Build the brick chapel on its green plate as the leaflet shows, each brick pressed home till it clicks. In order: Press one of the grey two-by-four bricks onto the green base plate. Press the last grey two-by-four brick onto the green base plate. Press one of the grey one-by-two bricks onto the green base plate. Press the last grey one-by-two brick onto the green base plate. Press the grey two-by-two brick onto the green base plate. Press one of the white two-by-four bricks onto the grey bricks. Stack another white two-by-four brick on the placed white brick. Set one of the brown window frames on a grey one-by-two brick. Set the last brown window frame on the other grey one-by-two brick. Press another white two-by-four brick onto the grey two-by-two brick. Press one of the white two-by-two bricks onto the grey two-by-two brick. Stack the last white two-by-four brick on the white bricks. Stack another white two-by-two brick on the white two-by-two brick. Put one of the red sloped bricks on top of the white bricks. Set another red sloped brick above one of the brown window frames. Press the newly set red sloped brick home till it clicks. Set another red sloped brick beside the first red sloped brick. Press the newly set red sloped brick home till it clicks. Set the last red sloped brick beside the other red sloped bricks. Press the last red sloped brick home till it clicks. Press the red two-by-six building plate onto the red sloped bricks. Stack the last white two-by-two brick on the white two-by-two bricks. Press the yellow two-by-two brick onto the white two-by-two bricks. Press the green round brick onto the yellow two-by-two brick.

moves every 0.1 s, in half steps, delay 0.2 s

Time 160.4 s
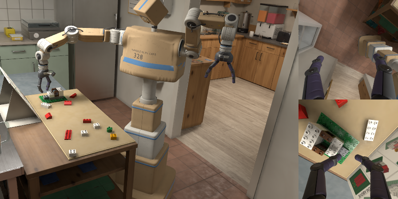C522 R343682695500600499465499406034t500475646i500525647e382592729 L608610612500600500407500537126t500575646i500426647e569540649

B508509517
B516518534
B523526550
B528532561
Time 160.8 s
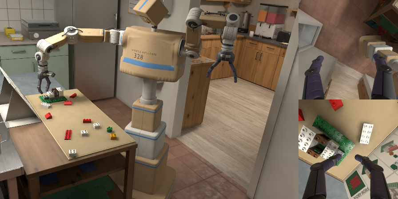C522 R345683688500600499467499405034t500475646i500525647e383592724 L613609613500600500406501534126t500575646i500426647e571540648

B530535568
B529534565
R500496510500500500500 B526530557
B520523544
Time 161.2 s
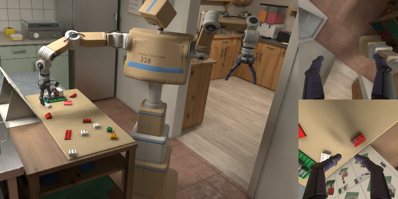C522 R364682641500600500485500401034t500474646i500525647e393592688 L641611615500600501401500517126t500575646i500426647e592541643

B513514528
B506506513
B509504514
B517507525
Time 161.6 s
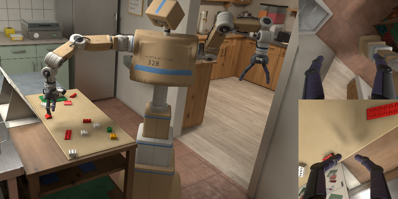C522 R380682616500600500496500400034t500474646i500525647e405592661 L658610619500600500400500506126t500575646i500426647e608540642

B526510539
B532513550
B537515557
B540516560
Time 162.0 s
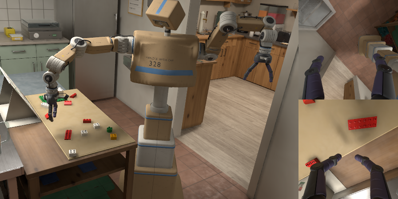C522 R390682595500600500504500400034t500474646i500525647e412592644 L666610622500600500400500498126t500575646i500426647e615541641

B537515556
B532514550
B526511541
B518507527
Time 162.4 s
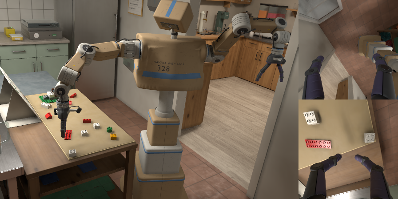C522 R415682556500600500520500402034t500474646i500525647e428592609 L684610629500600500402500481126t500575646i500426647e629540639

hold
hold
hold
R500498504
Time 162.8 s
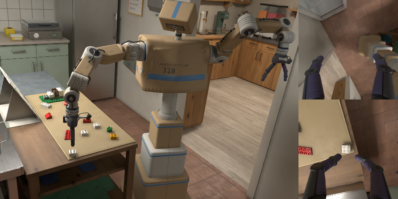C522 R428682543500600500527500404034t500474646i500525647e439592593 L691610632500600500403500475126t500575646i500426647e637540639

hold
hold
hold
hold
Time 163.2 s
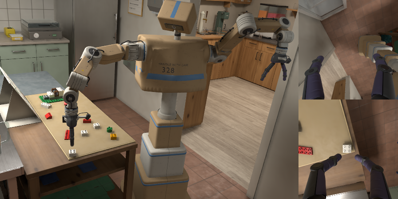C522 R427682543500600500527500404034t500474646i500525647e439592593 L690610632500600500403500475126t500575646i500426647e637540639

hold
hold
R502498504t500499500i500501500
R503512505t500490500i500510500
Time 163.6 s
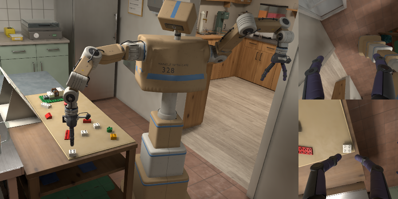C522 R427682543500600500526500404034t500474646i500525647e439592593 L690610632500600500403500475126t500575646i500426647e637540639

R504526507500498500500
R504532507
R503530505
R503518505
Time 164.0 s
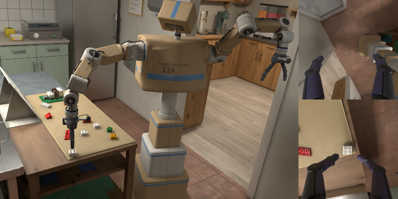C522 R427686544500600500527500404050t500466646i500532647e439594593 L690610632500600500403500475126t500575646i500426647e637540639

hold
hold
hold
R501506506t500505500i500495500
R502520508
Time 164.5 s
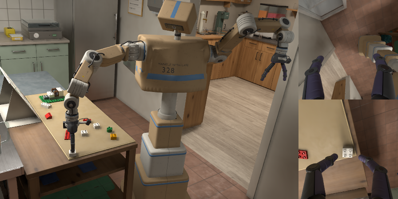C522 R427690544500600500527500404053t500465646i500535647e440597593 L690610632500600500403500475126t500575646i500426647e637540639

R501526506t500505500i500495500
R500526504498498501500t500505500i500495500
R502518504t500505500i500495500
R502510504t500505500i500495500
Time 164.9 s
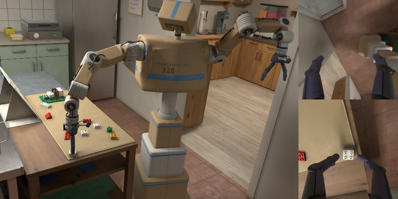C522 R427694544500600500527500404045t500469646i500531647e440599592 L690610632500600500403500475126t500575646i500426647e637540639

Rt500505500i500495500
Rt500505500i500495500
Rt500505500i500495500
Rt500505500i500495500
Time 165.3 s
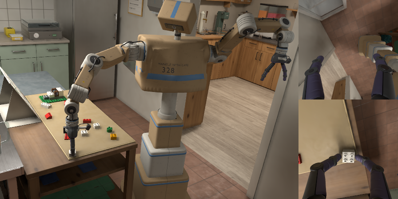C522 R427697544500600500528500404034t500475646i500525647e441601592 L690610632500600500403500475126t500575646i500426647e637540639

Rt500506498i500491497
Rt500518492i500473488
Rt500529485i500458476
R502494504t500531483i500456473
R503482505500496500500t500531484i500455473
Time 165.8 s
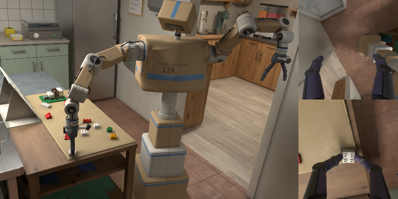C522 R427697544500600499528499404026t500479645i500522646e441601592 L690610632500600500403500475126t500575646i500426647e637540639

R501468506500488500500
R499456512500466500500t500529485
R498448519500444500500
R498446523500430500500
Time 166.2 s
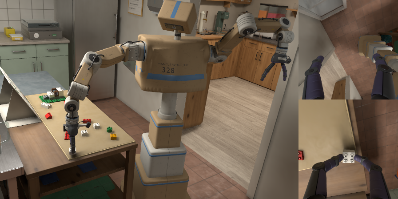C522 R427693545500600499534499406024t500481645i500522646e439599593 L690610632500600500403500475126t500575646i500426647e637540639

R497446526500424500500e476474523
R497452526503430501500e480482519 Le502502499
R497458524503440501500e483482515
R499474521502456499500e490490512
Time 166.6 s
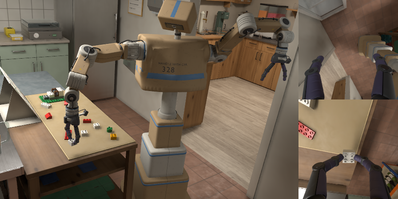C522 R426683549500600499575499434024t500480645i500522646e433592598 L690610632500600500403500475126t500575646i500426647e637540638

R499482516500470500500e489490510
R500494513500484500500
hold
hold
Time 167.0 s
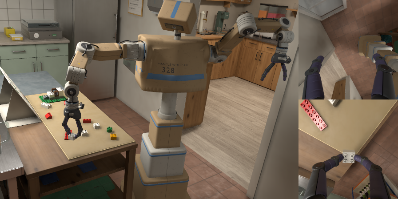C522 R425679552500600499591500458024t500480645i500522646e429589603 L690610632500600500403500475126t500575646i500426647e637540639

hold
hold
B499500499
B492497491
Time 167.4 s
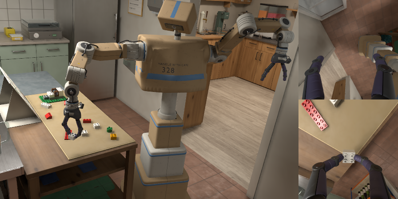C522 R425679552500600499591499459024t500480645i500522646e429589603 L690610632500600500403500475126t500575646i500426647e637540639

B479493478
B464488463
B452485450
B446484444
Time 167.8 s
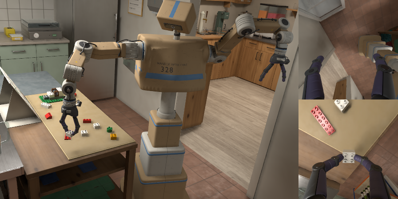C522 R418679562500600500589500455024t500480645i500522646e424589610 L686611630500600501402500479126t500575646i500426647e634540640

B444483442
B448484446
B459487456
B473491471
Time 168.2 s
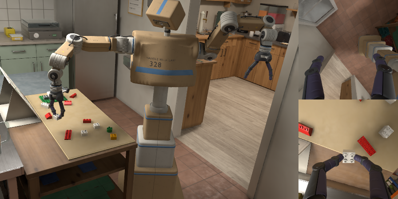C522 R389679606501600499581499441024t500480645i500522646e405589649 L665609631500600500400500495126t500575646i500426647e616540646

B486495485
B491494489
B485487481
B476478468
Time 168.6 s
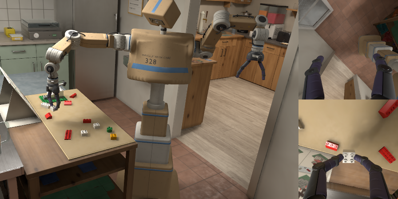C522 R380678626500600499576499436024t500480645i500522646e397589672 L657610631500600500400500502126t500575646i500426647e608541651

B468472457
B462468450
B459466448
B461467449
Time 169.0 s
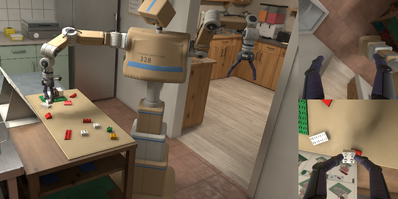C522 R363679653500600499570499428024t500480645i500522646e386589694 L639610630500600500401500512126t500575646i500426647e594540655

B466471455
B474477465
B483485477
hold
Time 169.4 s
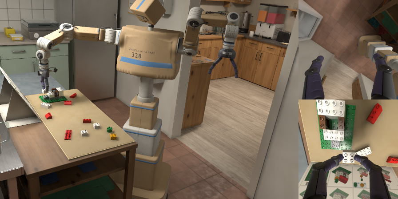C522 R345679692500600499559499419024t500480645i500522646e374589731 L615610633500600500403500525126t500575646i500426647e574541662

hold
hold
hold
R499498509500500500500
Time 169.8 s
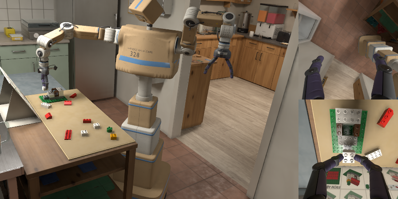C522 R343678699500600499557500418024t500480645i500522646e371589741 L611610632500600500404500528126t500575646i500426647e569541665

hold
hold
R503496499
hold
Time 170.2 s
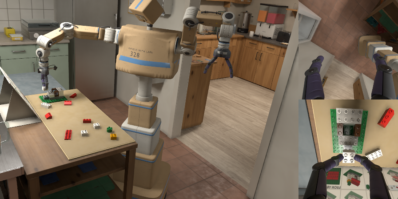C522 R342679700500600499557499418024t500480645i500522646e371589741 L611610633500600500404500528126t500575646i500426647e568540665

hold
R503506507
R501514510
R502520508
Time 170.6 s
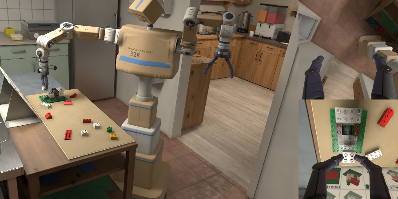C522 R342679699500600500557500418024t500480645i500522646e371589741 L611610633500600500404500528126t500575646i500426647e568540665

R502518504
R503510502
R503500502
hold
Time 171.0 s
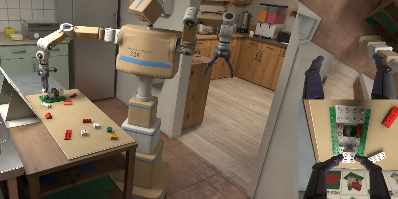C522 R342683700500600500557500418024t500480645i500522646e371591741 L611610633500600500404500528126t500575646i500426647e568540665

hold
R502504501498500499500
R502514501495502497500
R503518502
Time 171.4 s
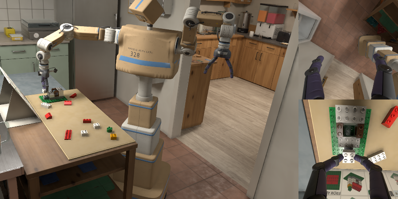C522 R342683700500600499557499418024t500480645i500522646e371591741 L611610633500600500404500528126t500575646i500426647e568540665

R502518504
R505518503
R505516503
R505510503
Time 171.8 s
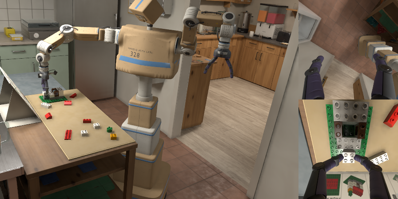C522 R342688700502600498556497417024t500480645i500522646e371593741 L611610633500600500404500528126t500575646i500426647e568540665

R503504502
hold
hold
hold
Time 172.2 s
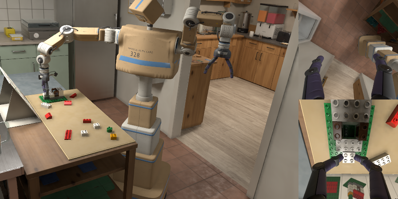C522 R342690701502600497556497418024t500480645i500521646e371594741 L611610633500600500404500528126t500575646i500426647e568540665

R503496502
R503496502500498500500
hold
R503498502
R503502502501500503500
R503506502504500505500
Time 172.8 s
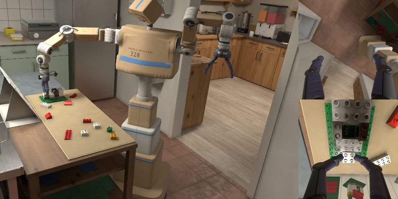C522 R342690701502600498557497418024t500480645i500521646e371594741 L611610633500600500404500528126t500575646i500426647e568540665

R503508502
R502510504
R501512503
R501512506
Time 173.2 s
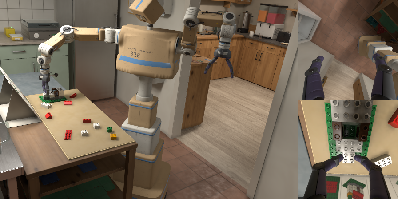C522 R343691701499600499557500418024t500481645i500522646e371594740 L611610633500600500404500528126t500575646i500426647e568540665

hold
hold
hold
R502506504t500515494i500475490
R503502502t500501500i500499500
